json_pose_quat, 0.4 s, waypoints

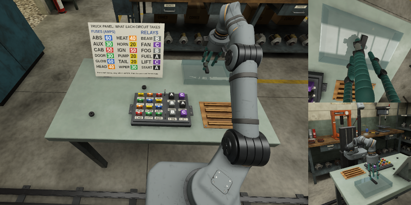R 714 -119 91, 18 0 -98, 85 -50 16, 54. Base. Head 2 54. Camera 14 171 647, 59 2 -81, 3 -100 0
{"arm": {"position": [0.714, -0.119, 0.091], "rotation": [0.046, 0.863, 0.498, 0.076], "gripper": 0.054}, "base": [0.000, 0.000, 0.000], "head": [0.030, 0.937]}

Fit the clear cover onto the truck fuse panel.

{"arm": {"position": [0.718, -0.120, 0.067]}, "head": [0.028, 0.936]}
